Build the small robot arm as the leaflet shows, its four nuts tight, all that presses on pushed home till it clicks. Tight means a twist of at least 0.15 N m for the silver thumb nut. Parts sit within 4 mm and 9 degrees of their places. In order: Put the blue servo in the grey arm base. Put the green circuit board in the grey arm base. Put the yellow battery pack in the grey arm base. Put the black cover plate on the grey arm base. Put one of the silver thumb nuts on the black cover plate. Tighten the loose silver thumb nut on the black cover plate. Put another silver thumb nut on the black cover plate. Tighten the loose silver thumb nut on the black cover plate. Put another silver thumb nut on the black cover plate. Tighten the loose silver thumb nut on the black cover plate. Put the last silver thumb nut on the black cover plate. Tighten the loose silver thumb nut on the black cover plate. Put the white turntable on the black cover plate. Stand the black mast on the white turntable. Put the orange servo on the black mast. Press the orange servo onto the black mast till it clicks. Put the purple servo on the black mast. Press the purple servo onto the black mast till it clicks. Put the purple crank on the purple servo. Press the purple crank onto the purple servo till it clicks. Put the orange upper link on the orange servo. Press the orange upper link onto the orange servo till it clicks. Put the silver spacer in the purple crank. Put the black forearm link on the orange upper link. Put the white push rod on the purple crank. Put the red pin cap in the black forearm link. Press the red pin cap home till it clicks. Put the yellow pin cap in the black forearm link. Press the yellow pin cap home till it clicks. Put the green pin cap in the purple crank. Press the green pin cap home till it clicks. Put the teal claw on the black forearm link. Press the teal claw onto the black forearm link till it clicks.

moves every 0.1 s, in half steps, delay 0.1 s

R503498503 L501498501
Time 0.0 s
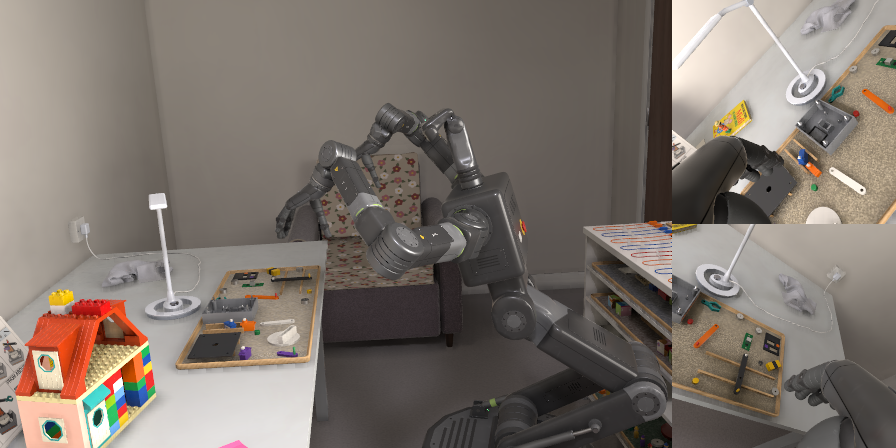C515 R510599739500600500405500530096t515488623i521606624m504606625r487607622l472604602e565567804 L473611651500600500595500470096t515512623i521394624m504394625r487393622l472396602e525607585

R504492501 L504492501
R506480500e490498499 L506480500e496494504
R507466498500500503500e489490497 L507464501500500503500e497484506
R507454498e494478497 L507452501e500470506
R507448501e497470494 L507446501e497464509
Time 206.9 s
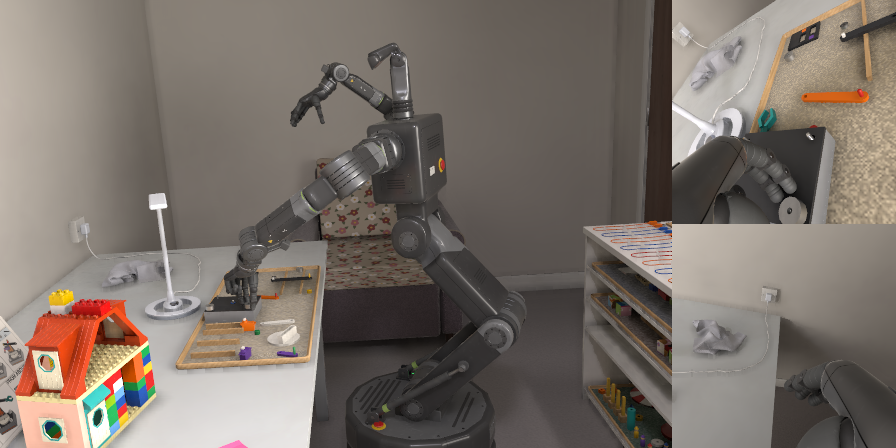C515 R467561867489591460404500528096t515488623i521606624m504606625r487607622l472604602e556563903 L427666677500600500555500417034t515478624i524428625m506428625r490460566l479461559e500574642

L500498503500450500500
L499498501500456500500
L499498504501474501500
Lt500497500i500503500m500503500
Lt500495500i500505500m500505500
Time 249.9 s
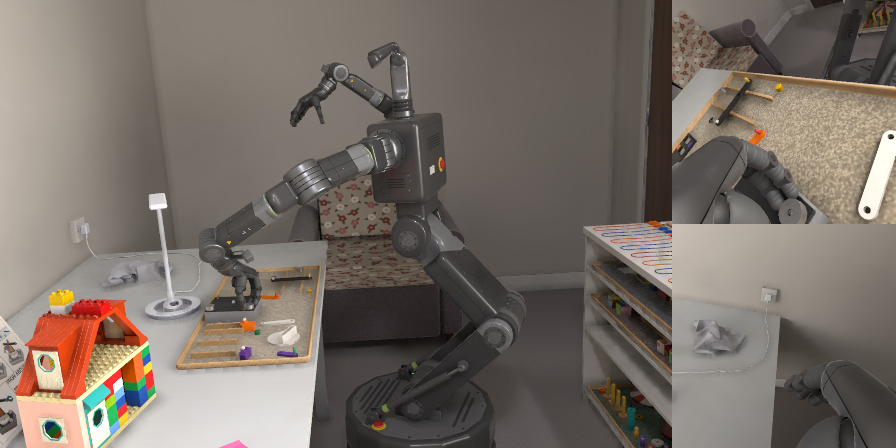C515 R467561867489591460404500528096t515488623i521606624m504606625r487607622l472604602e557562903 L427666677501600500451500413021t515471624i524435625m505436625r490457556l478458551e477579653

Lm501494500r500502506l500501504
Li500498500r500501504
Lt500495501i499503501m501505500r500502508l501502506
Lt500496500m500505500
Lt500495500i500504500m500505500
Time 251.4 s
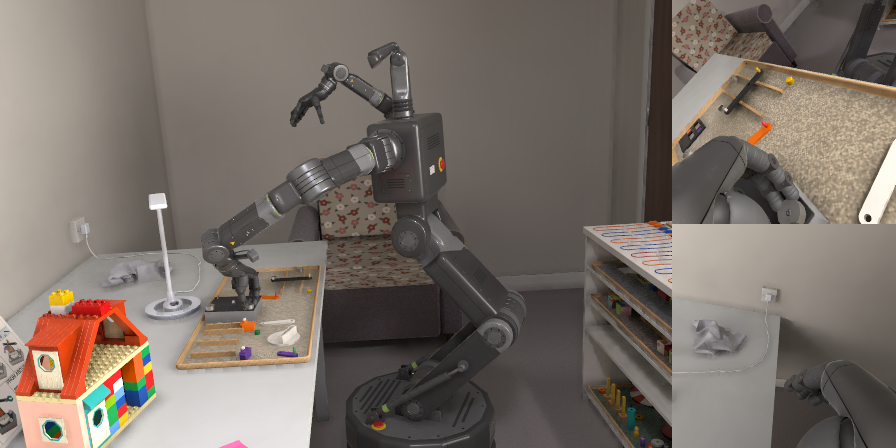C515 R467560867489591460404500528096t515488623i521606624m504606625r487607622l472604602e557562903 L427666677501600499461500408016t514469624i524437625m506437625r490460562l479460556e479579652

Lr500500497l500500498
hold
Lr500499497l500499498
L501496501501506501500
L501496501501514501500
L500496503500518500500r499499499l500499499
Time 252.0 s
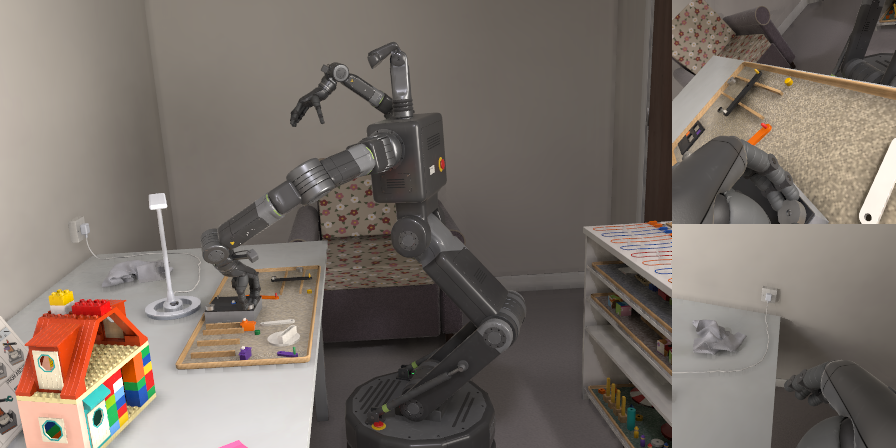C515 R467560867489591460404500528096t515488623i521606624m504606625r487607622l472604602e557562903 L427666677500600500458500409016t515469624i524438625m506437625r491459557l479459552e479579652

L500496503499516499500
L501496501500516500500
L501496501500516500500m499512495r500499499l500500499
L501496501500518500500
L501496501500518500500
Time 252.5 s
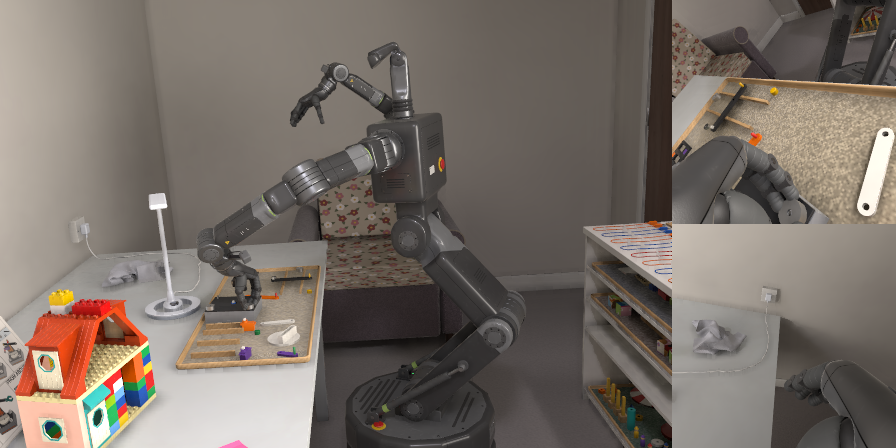C515 R467561867489591460404500528096t515488623i521606624m504606625r487607622l472604602e557562903 L427666677501600500445500417016t517469624i523437625m506439624r490458556l478458551e476580654

L501496501500518500500
L501498501500516500500
L503498500500516500500t499474489i498515495r500499500
L503496500500518500500
L503496500500518500500t497474490m501510496e486496509
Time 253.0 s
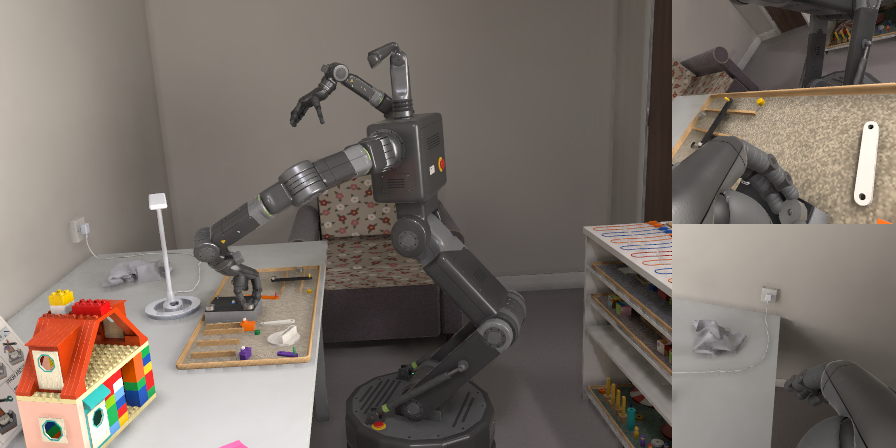C515 R467561867489591460404500528096t515488623i521606624m504606625r487607622l472604602e557562903 L427666677501600500433500426015t519468624i523437625m505439624r490457556l478458551e473580656

L503498500499516499500
L503496500499512499500
L503498500500510500500t495475490
L503498500500508500500
L503498500500506500500
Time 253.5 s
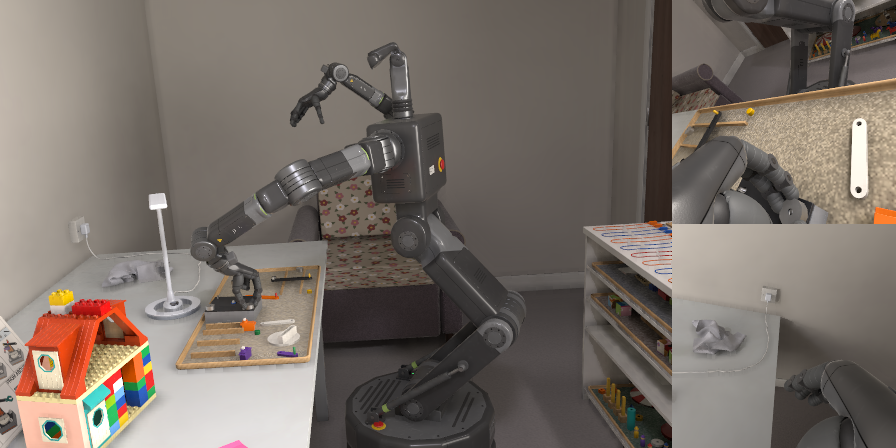C515 R467561867489591460404500528096t515488623i521606624m504606625r487607622l472604602e557562903 L427666677501600500426501433015t519468624i523437625m506439625r490457556l478458551e471580658

L503498500500506500500
L503498500500506500500
L503498500499506499500t494475490
L503498500497508500500
L503498500499508501500
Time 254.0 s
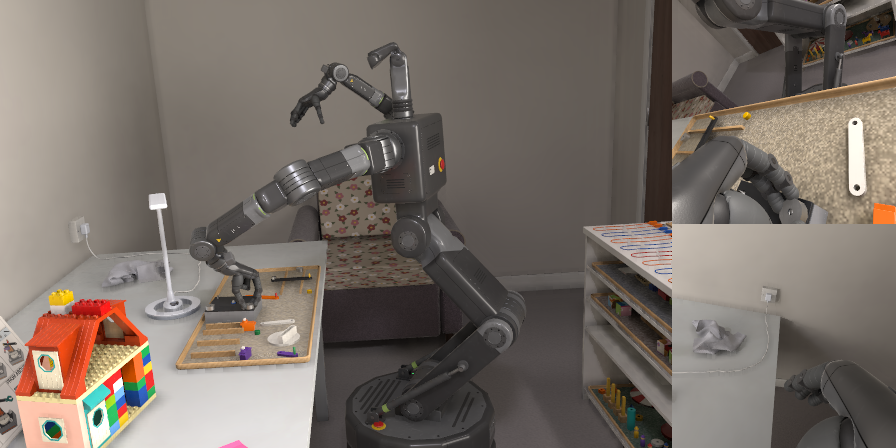C515 R467561867489591460404500528096t515488623i521606624m504606625r487607622l472604602e557562903 L427666677502600500422501437016t518469624i523437625m506439625r490457556l478458551e470580659

L503498500500506500500
L503498500500506500500
L503498500500506500500
L503498500500508500500
L503498500500508500500
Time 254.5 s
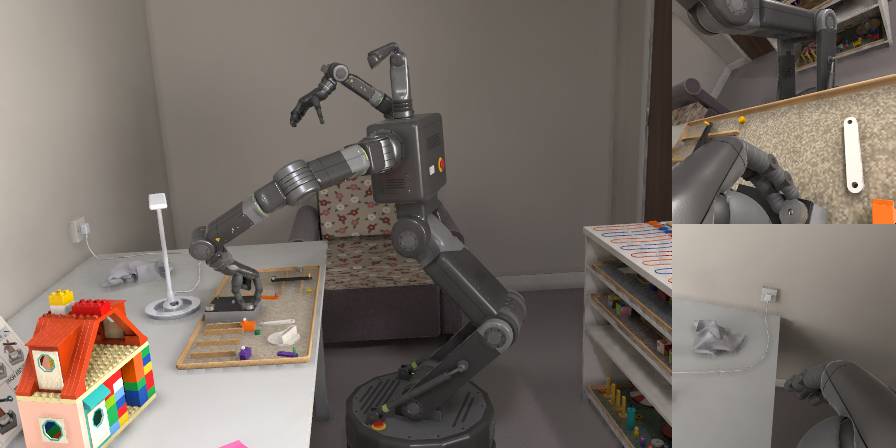C515 R467561867489591460404500528096t515488623i521606624m504606625r487607622l472604602e557562903 L427666677501600500419501441016t517469624i523437625m506439625r490457556l478458551e469580659

L501498501500500500500
Lt494474490i498515495
hold
hold
hold
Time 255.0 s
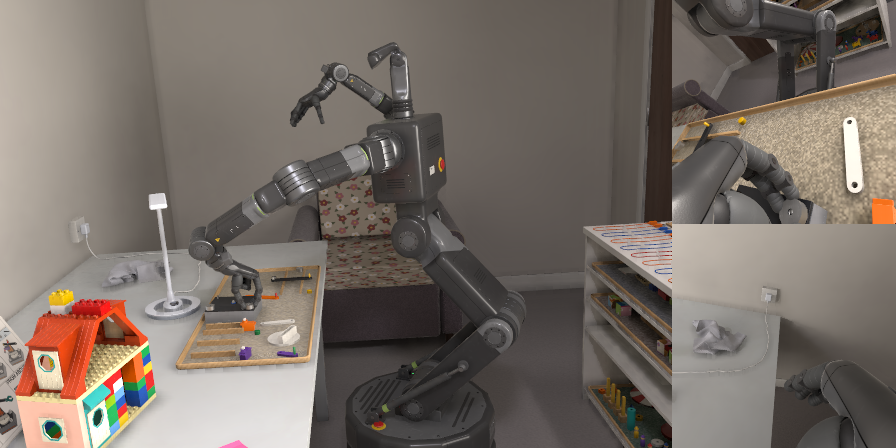C515 R467561867489591460404500528096t515488623i521606624m504606625r487607622l472604602e557562903 L427666677501600500419501441016t515469624i524437625m506439625r490457556l478458551e469580659

Lt497478491i498512496m500509496
Lt498490497i499505498m500504498
Lt501500500i500499500m500499500
Lt500501500i500499500
Lt500502500i500499500m500498500
Lt499502500i500498500m500498500
Lt500504500i500496500m500495500
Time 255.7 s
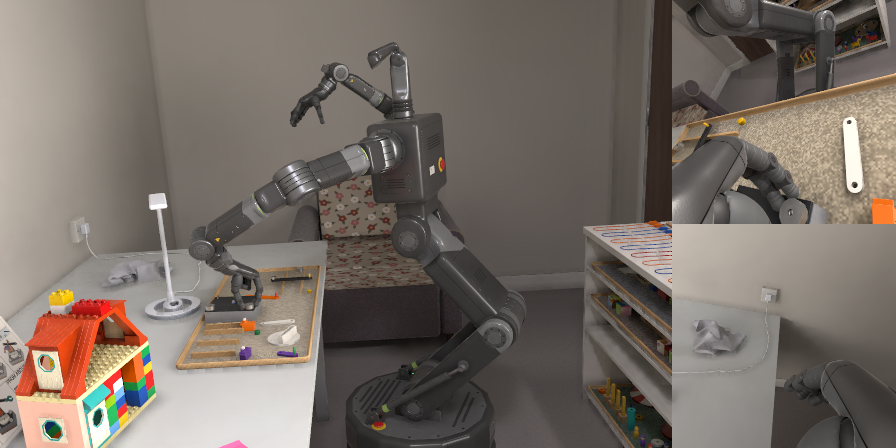C515 R467561867489591460404500528096t515488623i521606624m504606625r487607622l472604602e557562903 L427666677501600500419501442021t515472624i524435625m506437625r490457556l478458551e469580659

Lt500508500i500493500m500493500r500502504l500501501
Lt500508500i500495500m500494500r500501504l501502505
Lt500504500r500502507
Lt500499500
Lr500501505l501501503
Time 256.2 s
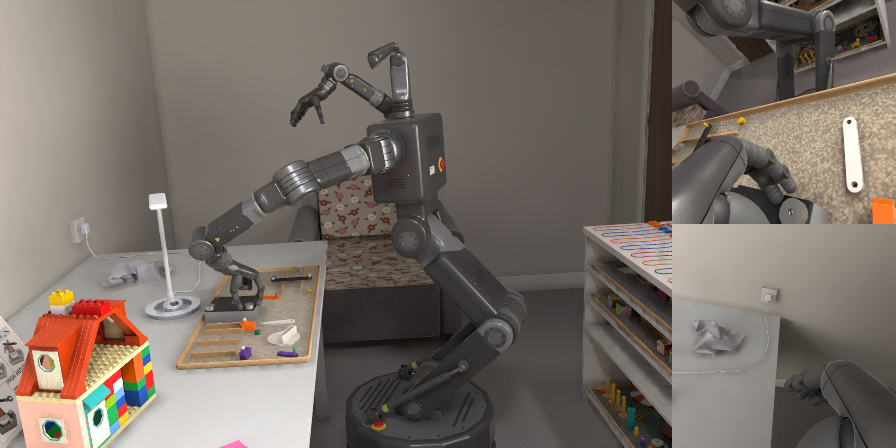C515 R467561867489591460404500528096t515488623i521606624m504606625r487607622l472604602e557562903 L427666677501600500419501442036t515479624i524429626m506429625r490459561l479460555e469580659

Lt500499500r500500502
Lr500500502l500500502
Ll500500502
hold
L503490500l500500501
L503472500
L501460501499496501500t500499500i500501500m500501500
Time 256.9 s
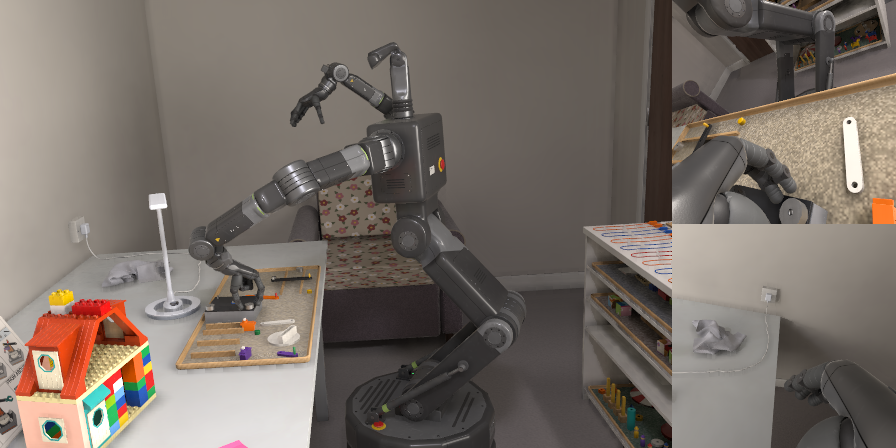C515 R467561867489591460404500528096t515488623i521606624m504606625r487607622l472604602e557562903 L427666677501600500419501442034t515478624i524428626m506429625r490460566l479461559e469580659

L500462503493484504500
L500470506490474507500
L500474508489468509500
L500476511488466510500
L499480513488464510500
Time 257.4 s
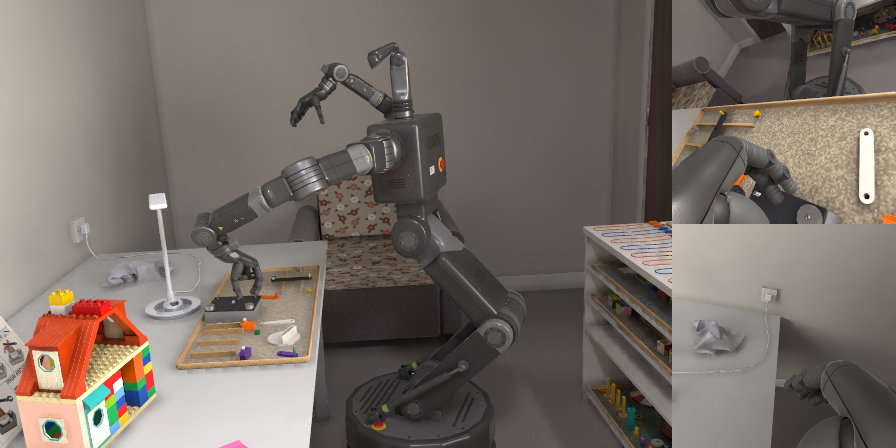C515 R467561867489591460404500528096t515488623i521606624m504606625r487607622l472604602e557562903 L427658678497600494429494430032t515477624i524429626m506430625r490460566l479461559e476577654

L496484516489464512500
L496488518490462510500
L496490521492462512500
L493492521492464512500
L492494523492464512500
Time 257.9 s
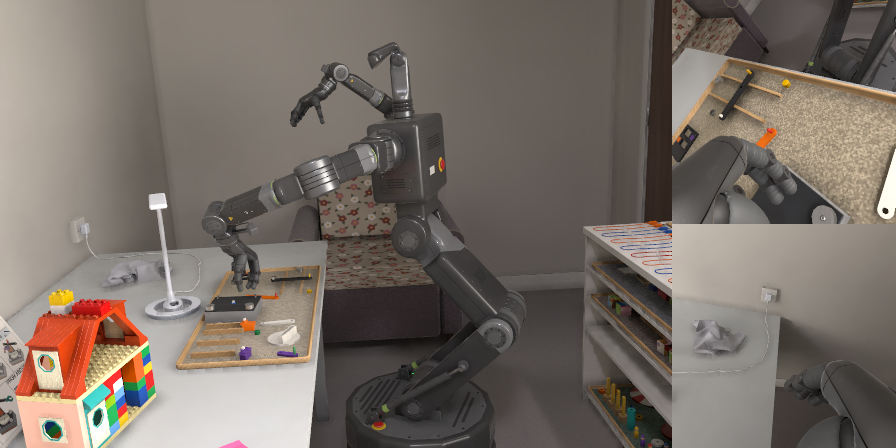C515 R467561867489591460404500528096t515488623i521606624m504606625r487607622l472604602e557562903 L426654681492598483453482414032t515477624i524429626m506430625r490460566l479461559e484576649

L492496526492464512500
L492498526493462513500
L491498527495462514500
L491500530495464514500
L491500530495464514500
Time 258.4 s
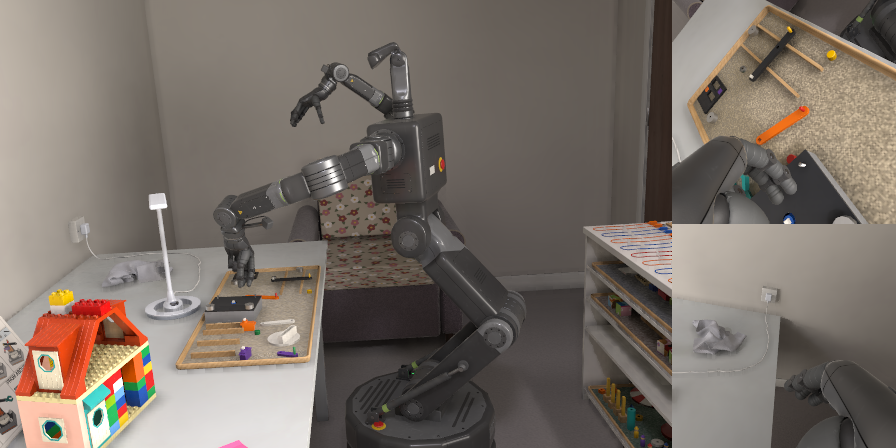C515 R467561867489591460404500528096t515488623i521606624m504606625r487607622l472604602e557562903 L423654687489595473490471405032t515477624i524429626m506430625r490460566l479461559e488576646

L489502531496462513500
L489502531496462513500
L488502536498464514500
L487502537498464514500
L487502537499462513500
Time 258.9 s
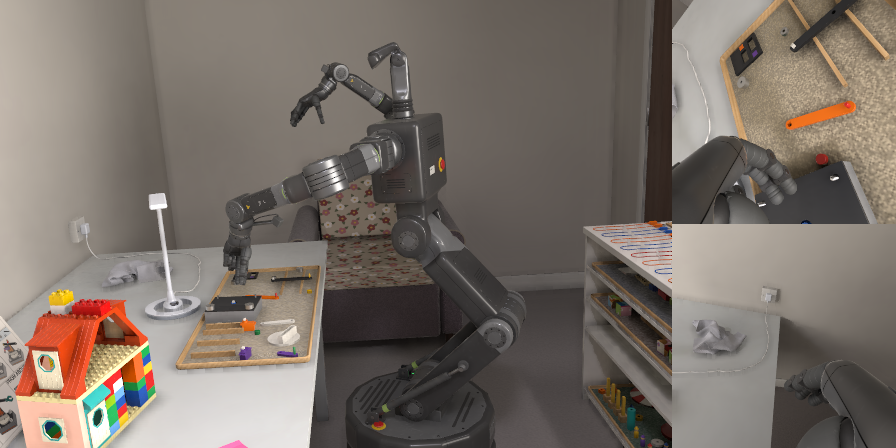C515 R467560867489591460404500528096t515488623i521606624m504606625r487607622l472604602e557562903 L420655694488593465524469408032t515477624i524429626m506430625r490460566l479461559e488576646

L487504537500462514500
L487504537500462514500
L487502537500462514500
L487502540502462516500
L485502541503462514500e461498521
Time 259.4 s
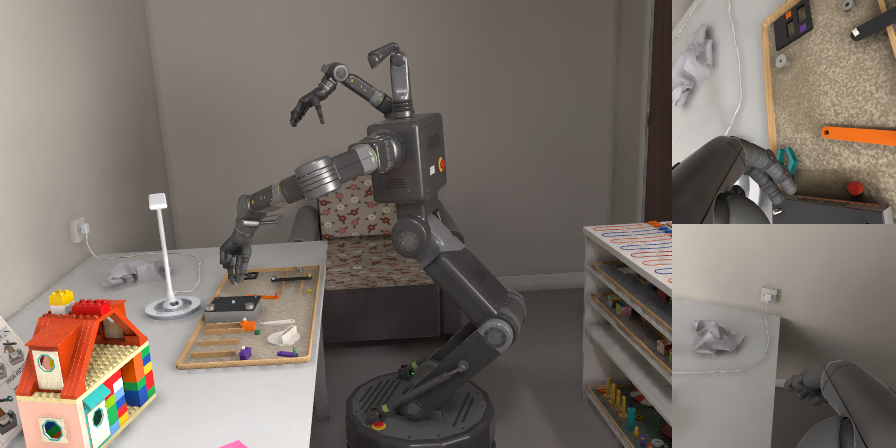C515 R467560867489591460404500528096t515488623i521606624m504606625r487607622l472604602e557562903 L417656704489591461556473422032t515477624i524429626m506430625r490460566l479461559e483577649

L484502543503462514500
L484500543503462514500
L487502543505462513500
L485500544505462513500
L485500544505464513500
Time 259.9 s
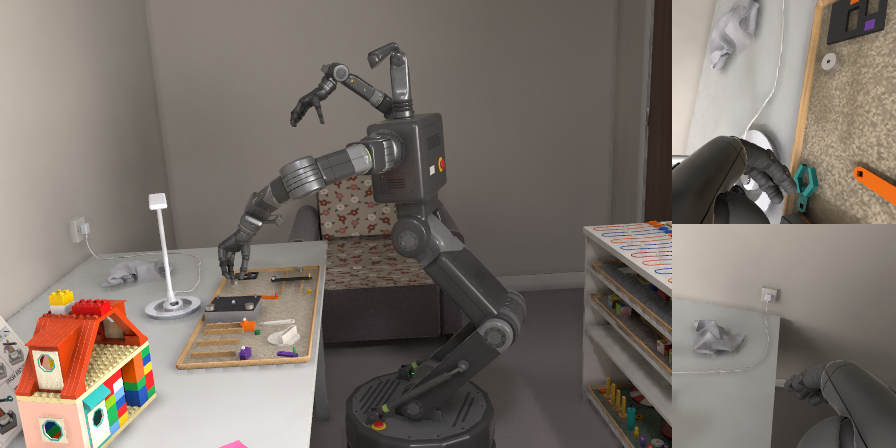C515 R467561867489591460404500528096t515488623i521606624m504606625r487607622l472604602e557562903 L413656714491591460582484445032t515477624i524429626m506430625r490460566l479461559e472577656

L487500546507464513500
L486498547507462513500
L486498547507462513500
L487498548509462511500
L488496547510464510500
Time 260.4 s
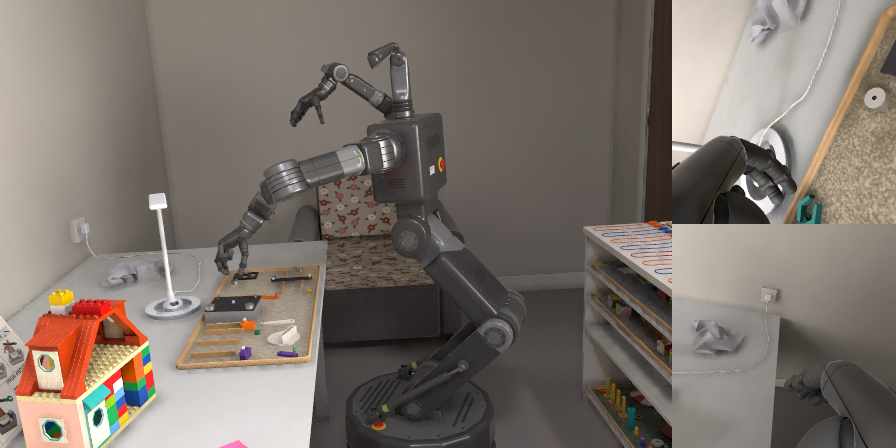C515 R467561867489591460404500528096t515488623i521606624m504606625r487607622l472604602e557562903 L409657726494593463596496474032t515477624i524429626m506430625r490460566l479461559e461580668

L488496547510464510500
L490496546510462510500e463510559
L490498546512462508500
L490496546512464508500
L493498545513464507500
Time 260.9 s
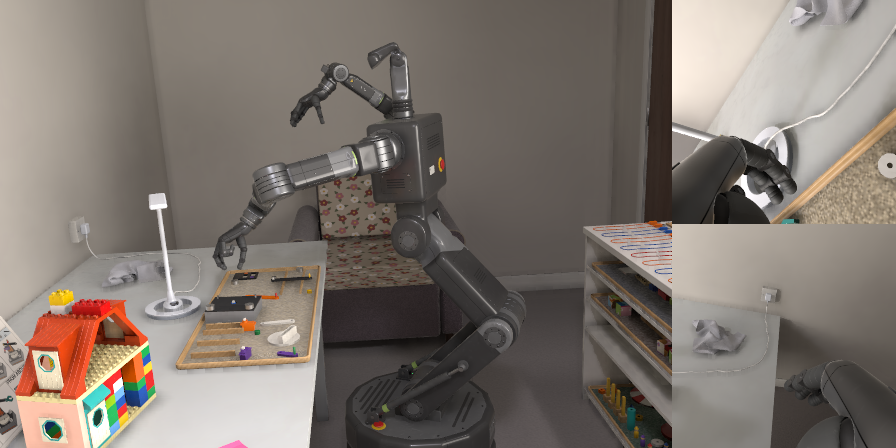C515 R467561867489591460404500528096t515488623i521606624m504606625r487607622l472604602e557562903 L406657737497595470600504504032t515477624i524429626m506430625r490460566l479461559e451584682

L494500544513464507500
L494502541516464507500
L497504538516464507500
L497506535516464504500
L498512531517466502500
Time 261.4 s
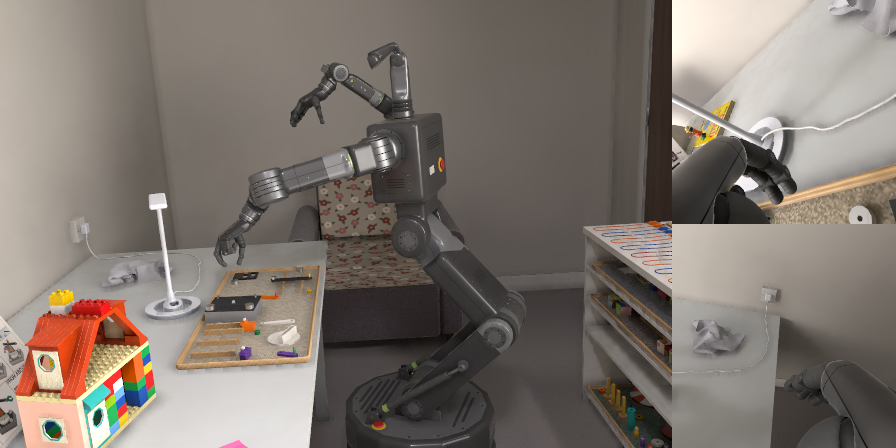C515 R467561867489591460404500528096t515488623i521606624m504606625r487607622l472604602e557562903 L404657749499598482593508536032t515477624i524429626m506430625r490460566l479461559e447589695

L499518527517466502500e494516533
L500526520517466502500
L500532511514472502500
L502534504510482501500
L501528499507492501500
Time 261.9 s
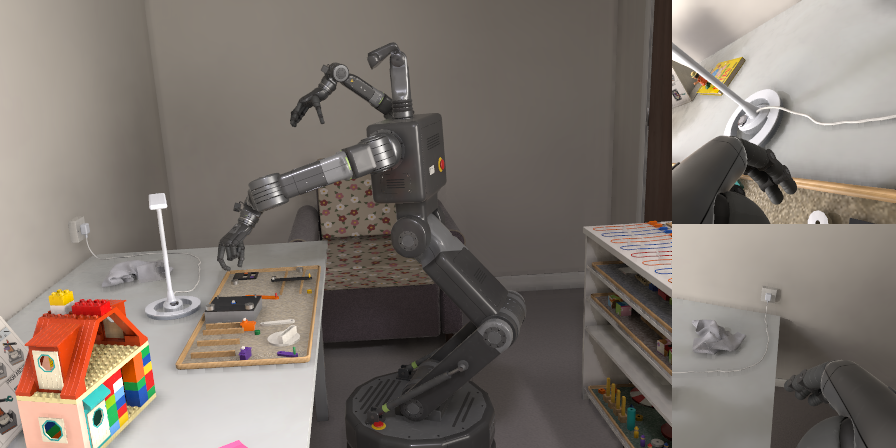C515 R467561867489591460404500528096t515488623i521606624m504606625r487607622l472604602e557562903 L404663757500600497576501565032t515477624i524429626m506430625r490460566l479461559e446594702

L501514499
hold
L501498499500500500500
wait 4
L501496496
hold
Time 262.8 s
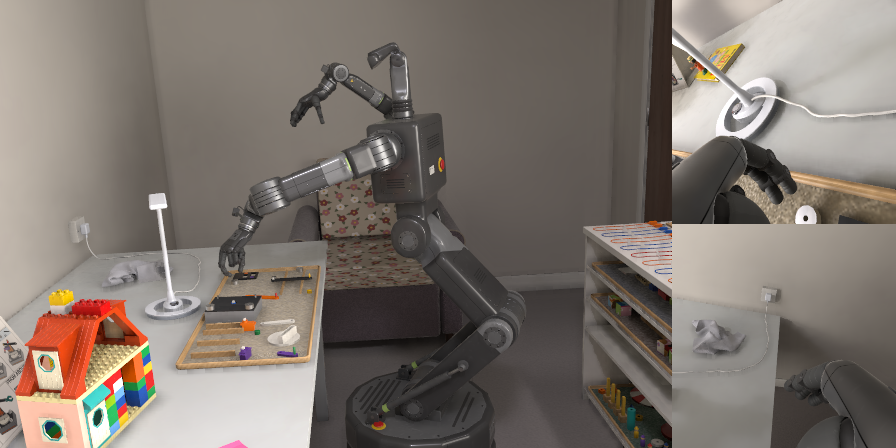C515 R467561867489591460404500528096t515488623i521606624m504606625r487607622l472604602e557562903 L404667758500600500574500568032t515477624i524429626m506430625r490460566l479461559e446597703

hold
hold
L501512501
L500524503
L500526503
L500518500
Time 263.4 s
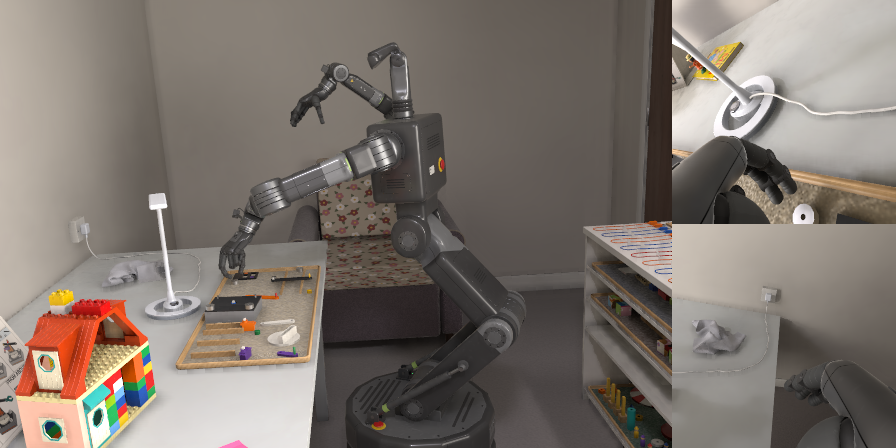C515 R467561867489591460404500528096t515488623i521606624m504606625r487607622l472604602e557562903 L404669758500600500574500568032t515477624i524429626m506430625r490460566l479461559e447598703

L501516499
L501514499
L501510499
L501508499
hold
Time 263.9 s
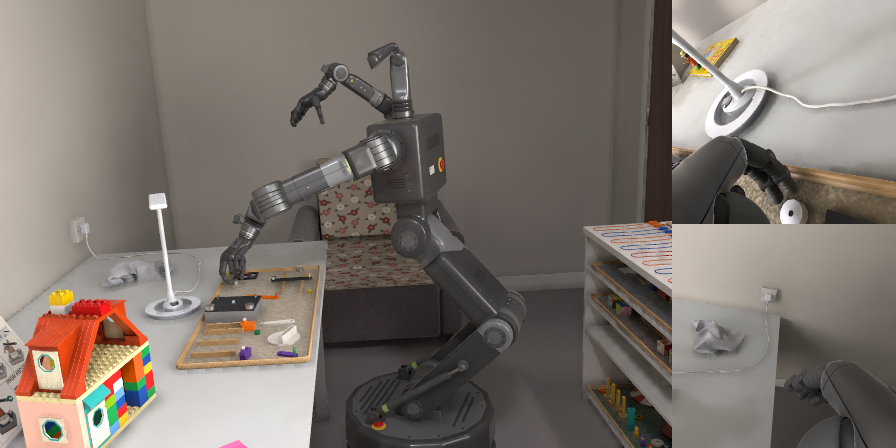C515 R467561867489591460404500528096t515488623i521606624m504606625r487607622l472604602e557562903 L404674758500600500574500568032t515477624i524429626m506430625r490460566l479461559e447600704

hold
L501498499
Lt500496500i500506500m500505500
hold
Lt500496500i500506500m500505500
Lt500496500i500506500m500505500
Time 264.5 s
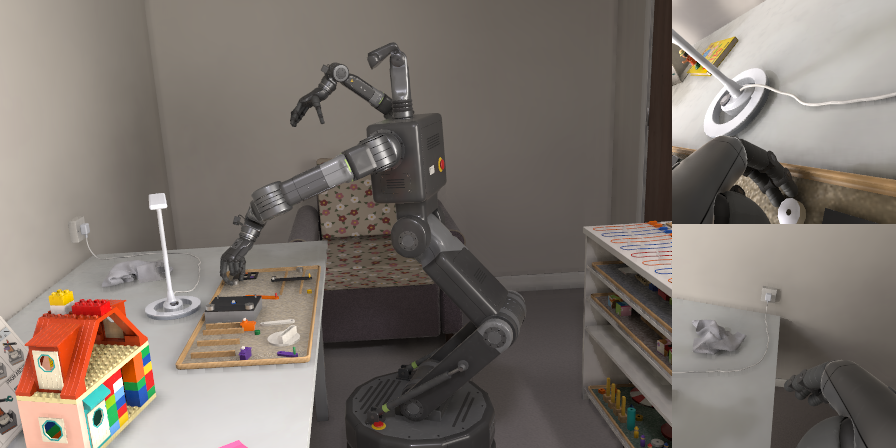C515 R467561867489591460404500528096t515488623i521606624m504606625r487607622l472604602e557562903 L404675758500600500574500568025t515474624i524434626m506434625r490460566l479461559e447601704

Lt499496500i500506500m500505500
Lt499499500i500506500m500505500
Lt500497499i499502499m500501499
Lt501492498i499503498m500502498r500500498l500499499
Lt502487497i499504498m500503498r500500497l501500497
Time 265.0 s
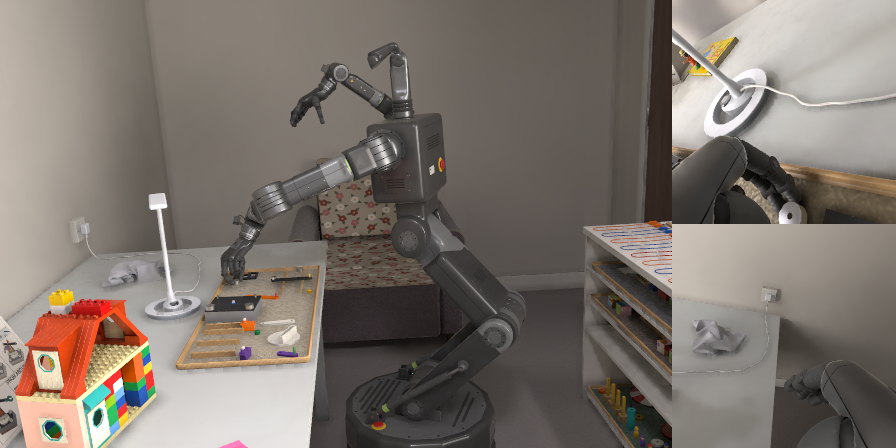C515 R467561867489591460404500528096t515488623i521606624m504606625r487607622l472604602e557562903 L404675758500600500574500568019t515473625i524439626m506438626r490460566l479461559e447601704

Lm500504498r500500497l501500497
L501496499i499506498m500505498r500500497l501499497
L501490499t501489497r500500497l501500498
L501484499r500500497l500500498
L501478499r500500497l500500498e496484499
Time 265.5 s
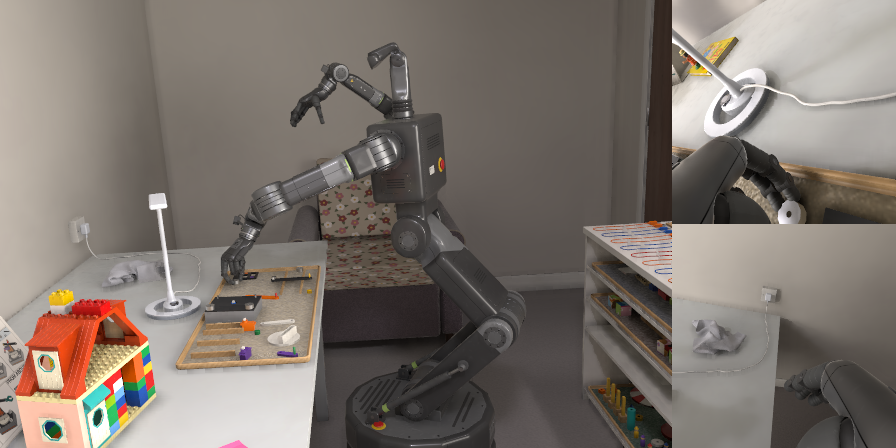C515 R467561867489591460404500528096t515488623i521606624m504606625r487607622l472604602e557562903 L404674758500600500574500568017t515471624i524439625m506438625r490460562l479460555e447600704

L501476499
L499474499r500499497l500499498
L501482499
L501488499
Lr499499499l500499499
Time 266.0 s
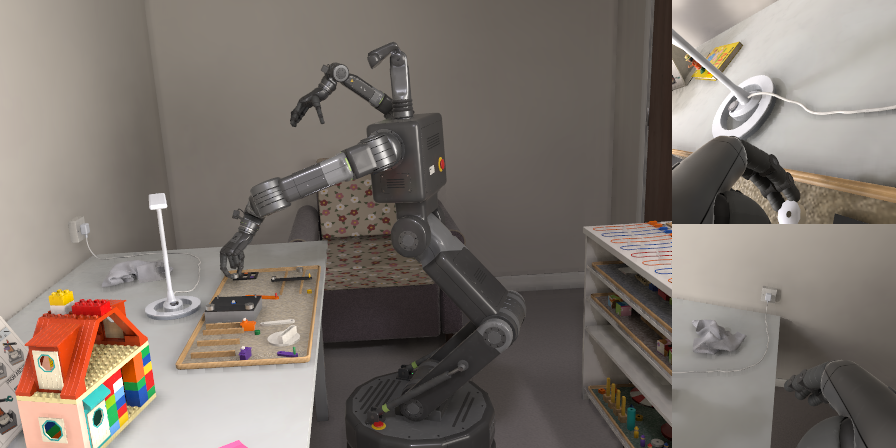C515 R467561867489591460404500528096t515488623i521606624m504606625r487607622l472604602e557562903 L404669758500600500574500568017t515470624i524439625m506438625r491459558l479460552e446597703

hold
hold
L501482496500498500500r500498499
L504466490501494501500
L508458466504486501500
